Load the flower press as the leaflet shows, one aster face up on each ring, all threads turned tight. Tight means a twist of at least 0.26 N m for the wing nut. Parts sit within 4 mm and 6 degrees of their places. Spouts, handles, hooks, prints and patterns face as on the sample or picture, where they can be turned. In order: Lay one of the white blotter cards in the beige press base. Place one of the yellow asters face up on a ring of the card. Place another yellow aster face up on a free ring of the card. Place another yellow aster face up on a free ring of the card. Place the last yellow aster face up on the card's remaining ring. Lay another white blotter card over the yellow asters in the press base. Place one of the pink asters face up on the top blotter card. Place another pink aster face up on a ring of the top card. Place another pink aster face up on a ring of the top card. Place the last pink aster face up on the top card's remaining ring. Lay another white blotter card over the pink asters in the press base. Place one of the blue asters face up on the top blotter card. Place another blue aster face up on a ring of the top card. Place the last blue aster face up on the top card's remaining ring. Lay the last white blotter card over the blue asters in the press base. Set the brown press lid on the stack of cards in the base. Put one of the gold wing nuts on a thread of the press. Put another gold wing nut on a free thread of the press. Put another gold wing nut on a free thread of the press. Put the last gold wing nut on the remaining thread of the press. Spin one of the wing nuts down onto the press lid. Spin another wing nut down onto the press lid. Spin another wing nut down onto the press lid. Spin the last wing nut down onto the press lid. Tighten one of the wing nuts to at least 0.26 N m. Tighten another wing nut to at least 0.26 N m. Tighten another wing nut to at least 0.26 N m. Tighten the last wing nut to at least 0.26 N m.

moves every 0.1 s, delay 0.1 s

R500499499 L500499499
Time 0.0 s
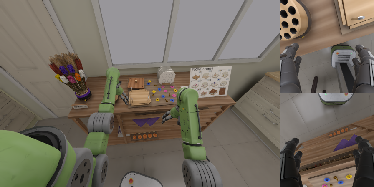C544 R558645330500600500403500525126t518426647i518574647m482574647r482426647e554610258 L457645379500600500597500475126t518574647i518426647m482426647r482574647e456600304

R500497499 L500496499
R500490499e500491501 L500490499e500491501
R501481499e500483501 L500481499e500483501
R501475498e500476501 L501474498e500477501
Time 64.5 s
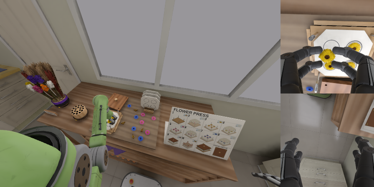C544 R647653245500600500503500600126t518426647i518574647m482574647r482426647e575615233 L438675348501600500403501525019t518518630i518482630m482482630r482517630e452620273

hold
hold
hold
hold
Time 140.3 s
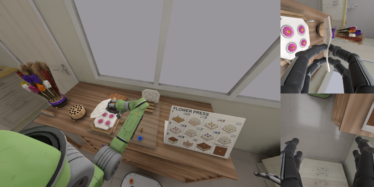C544 R647650245500600500503500600126t518426647i518574647m482574647r482426647e575611232 L446633352410538523464407510000t518507646i518493646m482492646r482507646e466622271

hold
hold
hold
hold
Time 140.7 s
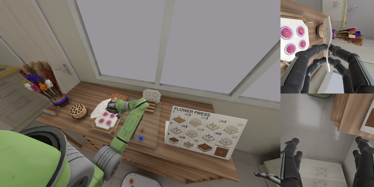C544 R647650245500600500503500600126t518426647i518574647m482574647r482426647e575611234 L446632353410537523464407509000t518507646i518493646m482492646r482507646e465622272

hold
hold
hold
hold
L499503499
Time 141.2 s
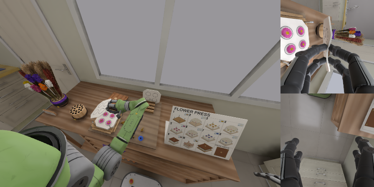C544 R647650245500600500503500600126t518426647i518574647m482574647r482426647e575611233 L446633353410537523464407510000t518507646i518493646m482492646r482507646e465622271

L499509499
L499518499
L498526499
L498532499
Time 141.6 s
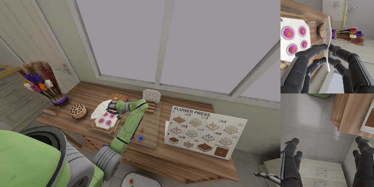C544 R647650245500600500503500600126t518426647i518574647m482574647r482426647e575611234 L446636353410537523464407510000t518507646i518493646m482492646r482507646e465623271

L498535499
L500535499
L501532499
L502527499500501499500
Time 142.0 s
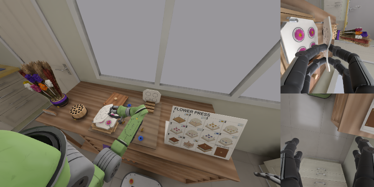C544 R647650245500600500503500600126t518426647i518574647m482574647r482426647e575611234 L445648352410537523464407509000t518507646i518493646m482492646r482507646e465627271

L503523498500501498500t500491496i500515493m500514494r500486493
L503517497499500496500t500497499i500505498m500505498r500495498
L503513498498500493500t500501500i500499500m500499500r500501500
L502509499498500490500t500501500i500499500m500499500r500501500
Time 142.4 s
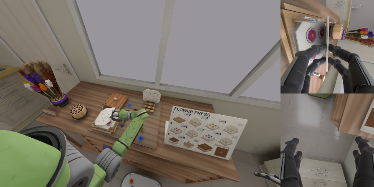C544 R647650245500600500503500600126t518426647i518574647m482574647r482426647e575611233 L447660352411539523462408510000t518507646i518492646m482492646r482507646e465628271

L501507499498500489500t500502500i500498500m500498500r500502500
L500505499497500488500i500498500m500498500r500502500
L499504499497500488500t500506500i500494500m500494500r500506500
L499503499497500488500t500511500i500489500m500489500r500511500
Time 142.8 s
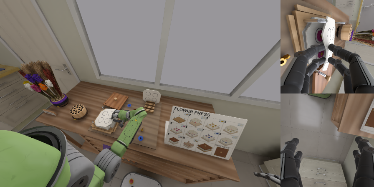C544 R647650245500600500503500600126t518426647i518574647m482574647r482426647e575611233 L448664352418553522449415513004t518510647i518490647m482490646r482509647e464628270

L498503500497500488500t500512500i500489500m500489500r500512500
L497504500497500488500
L497504500497500488500r500505500
L497505499497500488500i500498500
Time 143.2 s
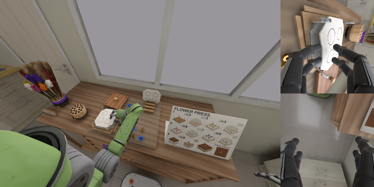C544 R647650245500600500503500600126t518426647i518574647m482574647r482426647e575611234 L448666352428567519435425517027t518522647i518479647m482479646r482521647e462626269

L497505500497500488500m500499500
L497504500497500488500
L497505500497500488500
L497505499497500490500
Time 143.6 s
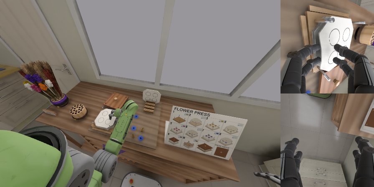C544 R647650245500600500503500600126t518426647i518574647m482574647r482426647e575611234 L448669352441579516424438520029t518523647i518477647m482477646r482523647e461625269

L498504499498500492500
L500503499499500494500
L502502498499500496500
hold
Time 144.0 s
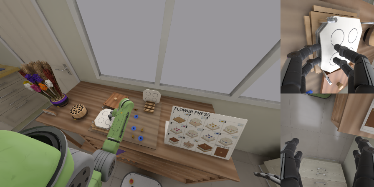C544 R647650245500600500503500600126t518426647i518574647m482574647r482426647e575611233 L448671352451586513417449521029t518523647i518477647m482477646r482523647e460624269

L501499498
L501498499
L502497499
L504494498499500497500
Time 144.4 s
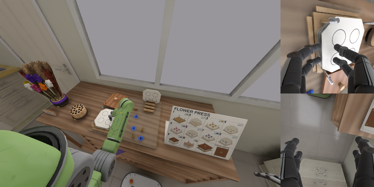C544 R647650245500600500503500600126t518426647i518574647m482574647r482426647e575611234 L449671352452587513416450522029t518523647i518477647m482477646r482523647e460624269

L506490497499500494500
L508485497498500491500
L510482497497500489500
L509482497496500488500
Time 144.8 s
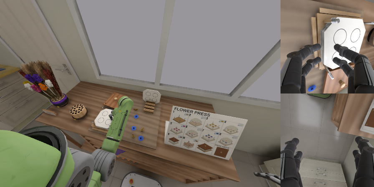C544 R647650245500600500503500600126t518426647i518574647m482574647r482426647e575611233 L452667351458590511413457523029t518523647i518477647m482477646r482523647e460622270

L508484497497500488500
L505488498498500491500
L503492498498500494500
hold
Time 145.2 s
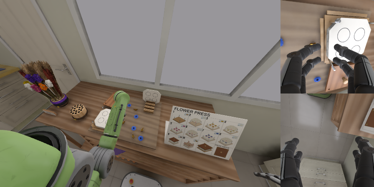C544 R647650245500600500503500600126t518426647i518574647m482574647r482426647e575611234 L456661350473596508407472524029t518523647i518477647m482477646r482523647e459617271

hold
hold
Lt500503501i500497501m500497501r500503501
Lt500515504i500485504m500485504r500515504
Lt500532504i500467504m500467504r500533504
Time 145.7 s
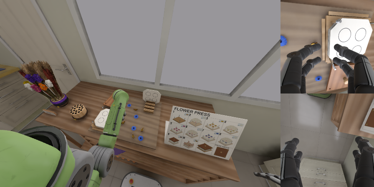C544 R647650245500600500503500600126t518426647i518574647m482574647r482426647e575611234 L456660350475597507407474525030t518523647i518477647m482477647r482523647e459616272

Lt500540501i500456500m500457500r500544500
Lt500534497i500463496m500463496r500537496
Lt500521495
Lt500511497
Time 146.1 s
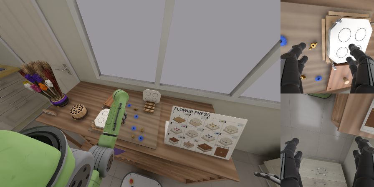C544 R647650245500600500503500600126t518426647i518574647m482574647r482426647e575611234 L456660350475597507407474525102t518559651i518441651m482441650r482559651e459616272

hold
Lt500502500
hold
L500499502501498499500t500493500i500505500m500506500r500495500
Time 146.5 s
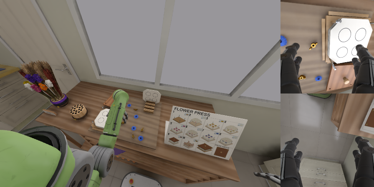C544 R647650245500600500503500600126t518426647i518574647m482574647r482426647e575611234 L456660350475597507407474525126t518575647i518427647m482427647r482573647e459616272

L501499506501496499500t500487500i500511500m500511500r500489500
L504500514501492498500i500511500m500512500r500489500
L508501524502486496500t500491499i500510499m500511499r500490499
L511501534503480494500t500494499i500510499m500511499r500490499
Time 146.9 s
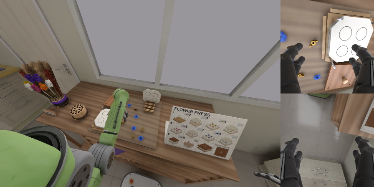C544 R647650245500600500503500600126t518426647i518574647m482574647r482426647e575611234 L457660352475597506406475521115t518565647i518435647m482435647r482565647e459615275

L513500541504476493500t500495500i500511500m500512500r500489500
L515500546504474493500t500495500i500512500m500513500r500488500
L516500547504473493500t500493500i500512497m500513495r500488497
L516502547504472493500t500492500i500512494m500512491r500488494
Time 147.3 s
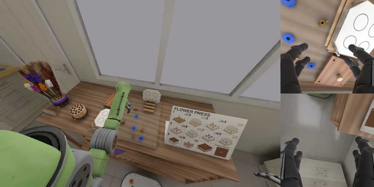C544 R647650245500600500503500600126t518426647i518574647m482574647r482426647e575611233 L463661369483598503402483486092t518556647i518449647m482450646r482551647e462610292

L515505545503471493500t500491500i500513488m500513485r500487488
L514511542503471493500t500491498i500513487m500512489r500487487
L511519535502472493500t500491494i500511490m500511493r500489490
L508527527502474493500t500491491i500510495m500509498r500490495
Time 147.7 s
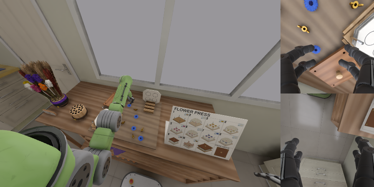C544 R647650245500600500503500600126t518426647i518574647m482574647r482426647e575611233 L470663388491600500415493448063t518546646i518466636m482468633r482534636e464602311

L505529518502478494500t500490487i500504498m500503499r500496498
L503526511502483496500t500489489i500504499m500503499r500495499
L502519506501489497500t500490493m500502500
L501511503501494498500t500493498i500502500r500498500
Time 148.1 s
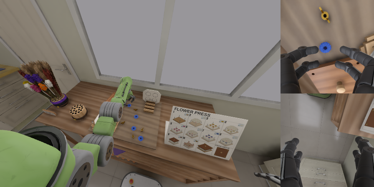C544 R647650245500600500503500600126t518426647i518574647m482574647r482426647e575610233 L473674396499600499435499424042t518532633i518474631m482475631r482526631e464600320

Lt500494499m500501500
Lt500500501i500509497m500508497r500492497
Lt500498500i500501500m500500499r500500501
Lm500499500r500501500
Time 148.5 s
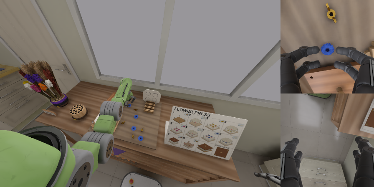C544 R647650245500600500503500600126t518426647i518574647m482574647r482426647e575610233 L473677397500600500440500420031t518525631i518477630m482478630r482522630e464601322

Lr500504501
Li500498501m500498501
L500500499
hold
hold
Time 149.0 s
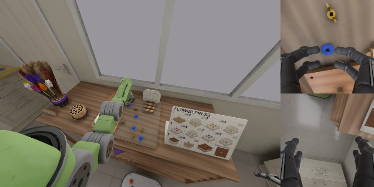C544 R647650245500600500503500600126t518426647i518574647m482574647r482426647e575610233 L473677398500600500439500420030t518523631i518477631m482477630r482524630e464601322

hold
L499501499
L499504498
L499508498
L499511498500500501500
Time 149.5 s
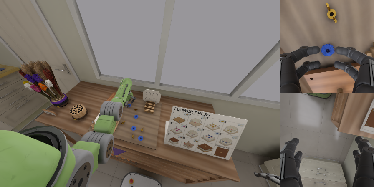C544 R647650245500600500503500600126t518426647i518574647m482574647r482426647e575610233 L473679397500600500439501420030t518523631i518477631m482477630r482524630e464601322

L500512498
L500511499
L499509499
L499505499
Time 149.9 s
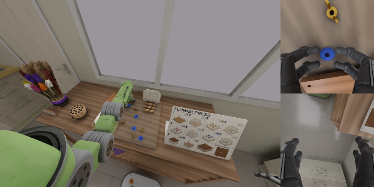C544 R647650245500600500503500600126t518426647i518574647m482574647r482426647e575610233 L473684397499600500439500420030t518523631i518477631m482477630r482524630e464603322

hold
hold
Lt500496500i500503500m500503500r500498500
Lt500494500i500505500m500505500r500495500
Lt500495500
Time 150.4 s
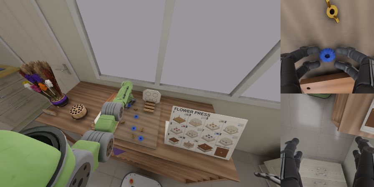C544 R647650245500600500503500600126t518426647i518574647m482574647r482426647e575610233 L473685397500600500439500420030t518523631i518477631m482477630r482524630e464603323

Lt500500499i500501500m500501500r500498500
Lt500501499i500502499m500501499r500499499
Lm500502499
hold
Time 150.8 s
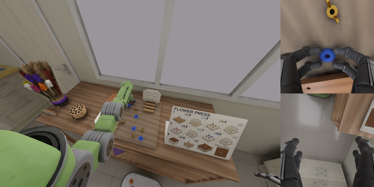C544 R647650245500600500503500600126t518426647i518574647m482574647r482426647e575610233 L473685397500600500439500420022t518519630i518481631m482481630r482519630e464603323

Lt500499501i500500501m500501501r500499501
Lt500499500i500501500m500501500r500499500
L499498499
L499497498499499500500i500502499m500502499r500498499
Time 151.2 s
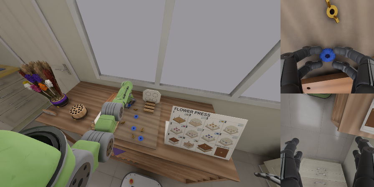C544 R647650245500600500503500600126t518426647i518574647m482574647r482426647e575610233 L473684397500600500439500420021t518519630i518482630m482482630r482519630e464603323

L495491496500498500500t500499500r500498500
L490485493500497500500t500499501i500499501m500499501r500500501
L483478488500495500500m500499501r500500501
L476472484500494500500
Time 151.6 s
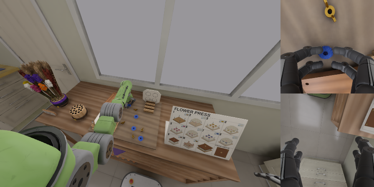C544 R647650245500600500503500600126t518426647i518574647m482574647r482426647e575610233 L472681396499600500441500419018t518518630i518484630m482483630r482517630e463603320

L470467481500492500500
L467465479499491500500
L464469477499491500500
L462475476499491500500
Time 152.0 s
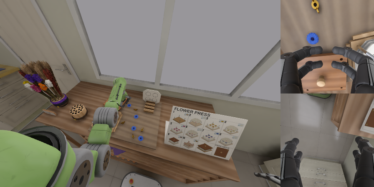C544 R647650245500600500503500600126t518426647i518574647m482574647r482426647e575610233 L462670390499600501449500414019t518517631i518482631m482483630r482518630e458601312

L459485474499491500500
L457494473499491500500
L455503472499491500500
L456507472500491500500
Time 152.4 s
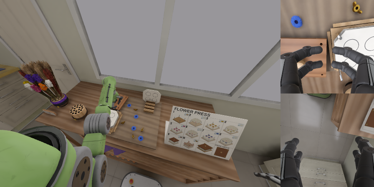C544 R647650245500600500503500600126t518426647i518574647m482574647r482426647e575610233 L447662380500600500460500408019t518517631i518482631m482483630r482518630e451601302

L460509474500492500500
L467508478499494500500
L476506485499495501500
L485504491500497501500
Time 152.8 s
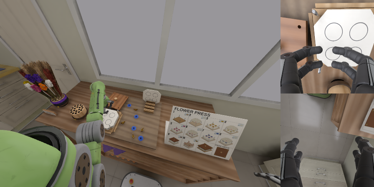C544 R647650245500600500503500600126t518426647i518574647m482574647r482426647e575611233 L428665369500600500472500404019t518517631i518482631m482483630r482518630e446603294

L493502495
Le498527502
hold
hold
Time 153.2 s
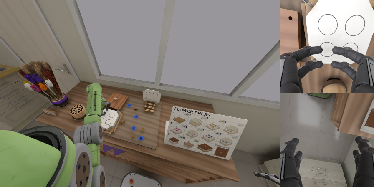C544 R647650245500600500503500600126t518426647i518574647m482574647r482426647e575611233 L424666367500600500475500403019t518517631i518482631m482483630r482518630e445604292

L500497499
L502494501t500503500i500497500m500497500r500503500
L507493504500501500500t500506500i500494500m500494500r500506500
L514493508500503500500
L523494514500505500500
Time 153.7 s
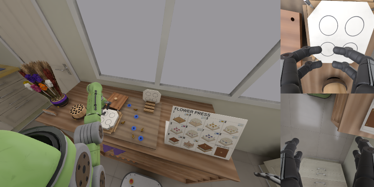C544 R647650245500600500503500600126t518426647i518574647m482574647r482426647e575611233 L426665367499600500474500403024t518520631i518480631m482480630r482520630e446603293

L531494519500507500500
L537495523500508500500
L540496524500509499500
L540498524500509499500
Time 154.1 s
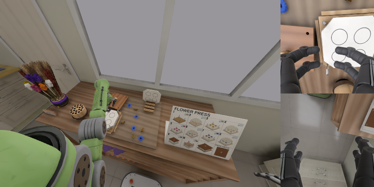C544 R647650245500600500503500600126t518426647i518574647m482574647r482426647e575611233 L437662375499600500466499406031t518523631i518476631m482477630r482523630e449601299

L539501524500509499500
L538507523501509500500
L537514523501509500500
L536521522501509499500
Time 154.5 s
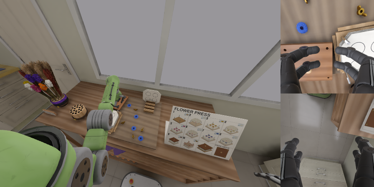C544 R647650245500600500503500600126t518426647i518574647m482574647r482426647e575611233 L454663385499600499454499411031t518523631i518476631m482477630r482524630e455599308

L534524521501508499500
L530524517501507500500
L524521514501506500500
L516515510501505499500
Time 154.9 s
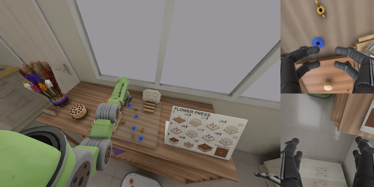C544 R647650245500600500503500600126t518426647i518574647m482574647r482426647e575611233 L468673394499600499444499417031t518523631i518476631m482477630r482524630e462599318

L510508506501503499500
L504503502
hold
hold
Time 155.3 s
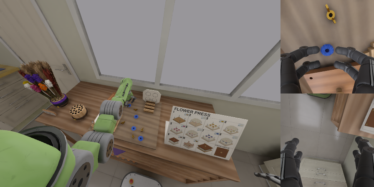C544 R647650245500600500503500600126t518426647i518574647m482574647r482426647e575610233 L473677397500600499440499420031t518523631i518476631m482477630r482524630e464599322

hold
L499501500
L499504500
L499508499500501500500
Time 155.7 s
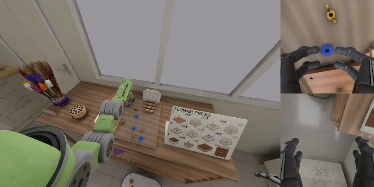C544 R647650245500600500503500600126t518426647i518574647m482574647r482426647e575610233 L473678397500600499440500420031t518523631i518476631m482477630r482524630e464600322

L499511498
L499512499501500500500
L498511499501500500500
L499509499
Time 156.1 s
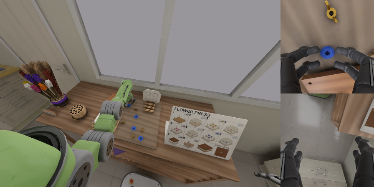C544 R647650245500600500503500600126t518426647i518574647m482574647r482426647e575610233 L473682397500600500439500420031t518523631i518476631m482477630r482524630e464601323

L499505499
L500501499
hold
hold
Lt500495500i500503500m500503500r500497500
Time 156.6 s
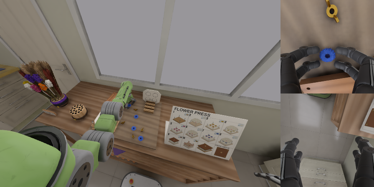C544 R647650245500600500503500600126t518426647i518574647m482574647r482426647e575610233 L473685397500600500439500421031t518523631i518476631m482477630r482524630e464602323

L499500499t500494500i500505500m500505500r500495500
Li500505500
Lt500501500i500501500m500501500r500499500
Lt500500499i500502499m500501499r500499499
